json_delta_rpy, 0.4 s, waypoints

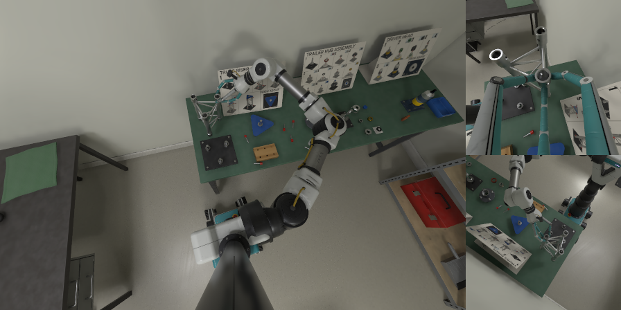R 648 -141 1111, 25 65 -72, 69 -64 -34, 27, tips 0 -20 198, 20 10 199, -14 11 197. Base. Camera 58 -27 1866, 34 -11 -93, -31 -95 0

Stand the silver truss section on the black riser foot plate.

{"arm": {"position": {"x": -103.3, "y": 3.7, "z": 16.0}, "rotation": {"roll": 1.4, "pitch": -0.2, "yaw": 14.3}, "grip": 0.17, "thumb": {"thumb_x": 0.0, "thumb_y": 33.7, "thumb_z": -14.2}, "index": {"index_x": -43.2, "index_y": -27.6, "index_z": -24.9}, "middle": {"middle_x": 28.7, "middle_y": -25.3, "middle_z": -15.0}}, "base": {"forward": -0.1, "left": 0.2, "turn_left": 0.0}}
